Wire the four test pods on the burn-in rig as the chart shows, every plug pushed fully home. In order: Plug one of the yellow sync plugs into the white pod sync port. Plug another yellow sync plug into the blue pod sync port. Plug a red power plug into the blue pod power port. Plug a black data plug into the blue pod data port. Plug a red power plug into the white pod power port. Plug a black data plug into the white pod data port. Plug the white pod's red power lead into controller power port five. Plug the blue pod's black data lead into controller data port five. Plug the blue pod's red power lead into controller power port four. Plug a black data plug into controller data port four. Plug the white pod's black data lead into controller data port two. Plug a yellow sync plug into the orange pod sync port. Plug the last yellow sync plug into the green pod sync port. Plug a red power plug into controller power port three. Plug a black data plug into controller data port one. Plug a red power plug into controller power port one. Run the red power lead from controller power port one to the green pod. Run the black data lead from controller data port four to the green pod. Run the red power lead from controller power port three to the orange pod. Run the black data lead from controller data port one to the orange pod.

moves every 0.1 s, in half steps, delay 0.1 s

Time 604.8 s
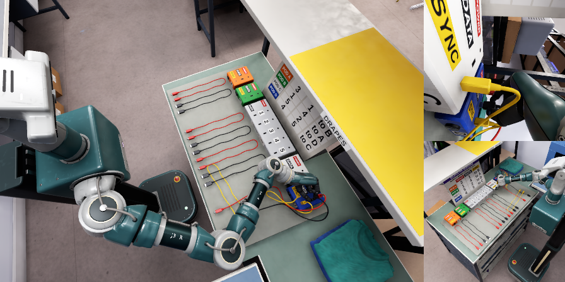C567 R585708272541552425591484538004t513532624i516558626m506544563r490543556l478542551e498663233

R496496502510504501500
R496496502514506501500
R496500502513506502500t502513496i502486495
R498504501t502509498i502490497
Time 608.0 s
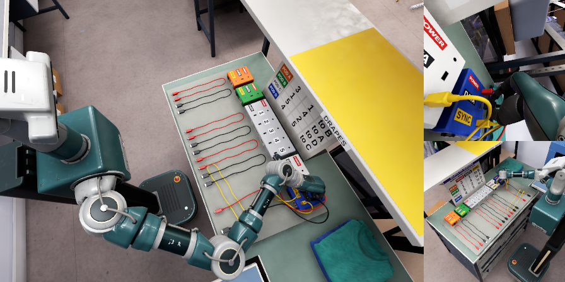C567 R585708272527579445596482521005t513531625i517558627m506545562r490543556l478542551e497661228

Rl500500501
Ri502489496
hold
R496498502497500499500
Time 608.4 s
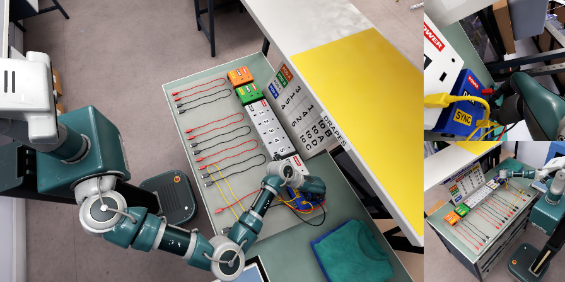C567 R585708272527580446596481521005t513531625i516558626m506545564r490542557l478542552e497661228

R497498504494498501500t501511497m500500501
R497498504489494504500
R498498505481488506500
R498500505477486508500
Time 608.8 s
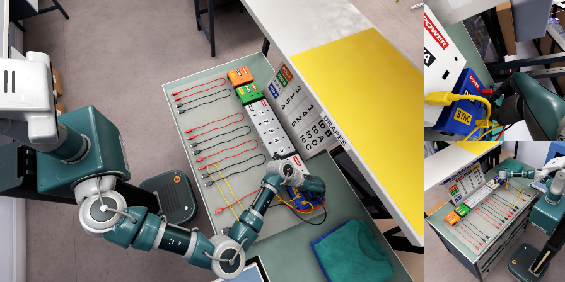C567 R585707272527577442596485525005t513531625i516558626m506545564r490542557l478542552e497661229

R498500505479488507500
R497498504483490507500
Rt500511497
R498498501
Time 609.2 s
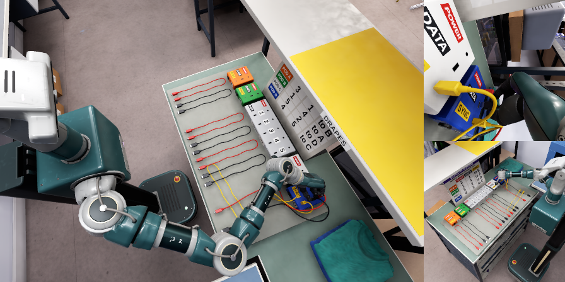C567 R586707273529570434594494534005t512531625i516558626m506545565r490542557l478542552e498660231

hold
hold
hold
hold
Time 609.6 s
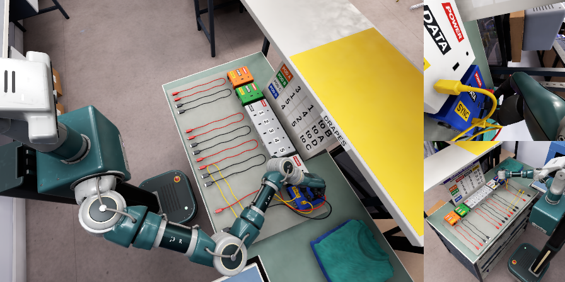C567 R586707273529570434594494534005t510531625i516558626m506545565r490542557l478542552e498660231

R496500500500502496500
R496502500501506493500
R496504502501508493500
R498502501501508493500
R498500501502506495500
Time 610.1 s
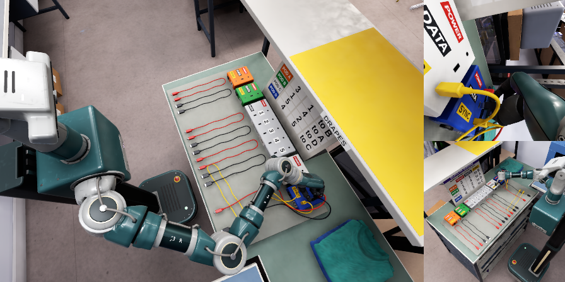C567 R585708273529569434594490531005t510531625i516558626m506545565r490542557l478542552e498661232

hold
hold
R498498501501504497500
R498498501501508493500
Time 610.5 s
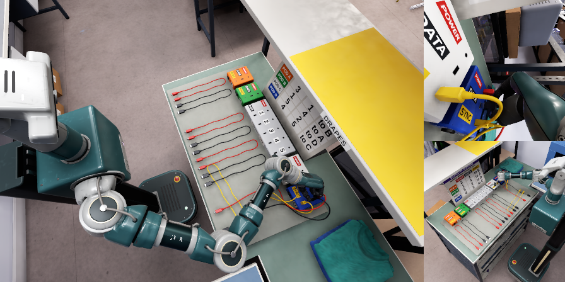C567 R586708273529569434595488529005t510531625i516558626m506545565r490542557l478542552e498661232

R496502502502510492500
R496504500502508495500
R497504499
R497504499
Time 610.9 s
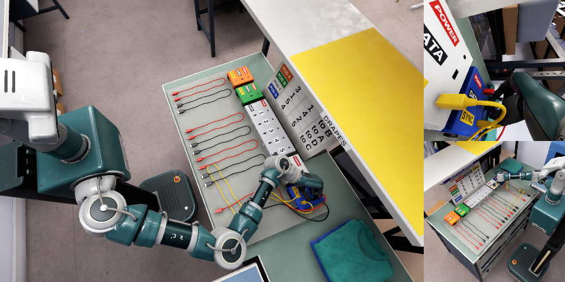C567 R585709273528569433596483523005t510531625i516558626m506545565r490542557l478542552e498662234

hold
Rt503511497i501489497
R498502501t504513497i502487496m500500499
Rt503514496i502485495r500501499l501500499
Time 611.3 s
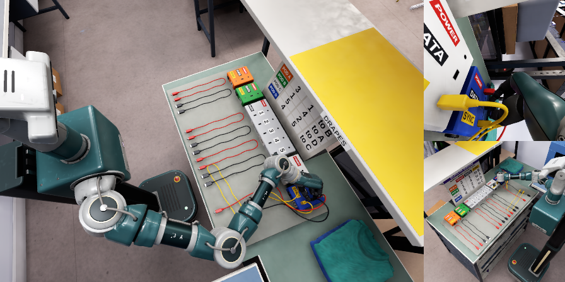C567 R585709273528568433596483523005t510532625i516558626m506545565r490542557l478542552e498663234

Rt504515496i503483494m500500499
Rt504517495i503482493m500500499
Rt505521493i503478491
R496504500t506528489i504472487
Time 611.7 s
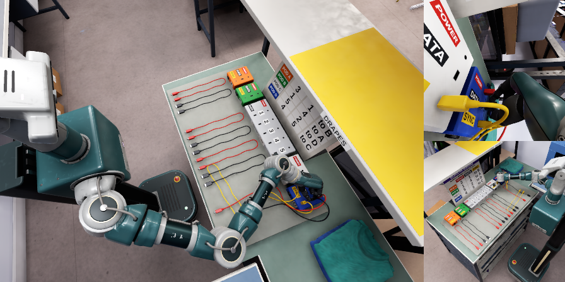C567 R586709273528568433596483523004t510532624i517558626m506545563r490543556l478542551e498663234

R495506498500502500500t506528489i500472486
R495506498t509517493i498479489
R495506498500504500500t506503499i500498499
R496506500t506504499i500498499m500500501l500500501
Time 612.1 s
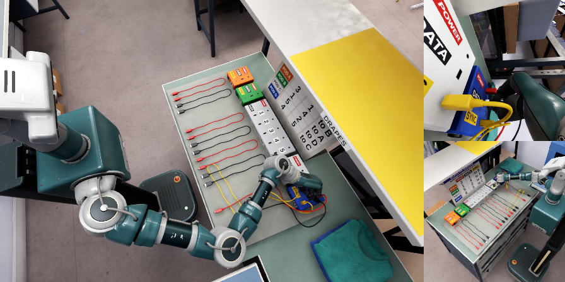C567 R585710272527568432596483522000t510551618i520537618m506545563r490543556l479542551e498663235

R496504500t505490506i497513507m500499511r500497510l500497509
Rt505491506i497513507
Rt505493505
Rt507496504i499505502
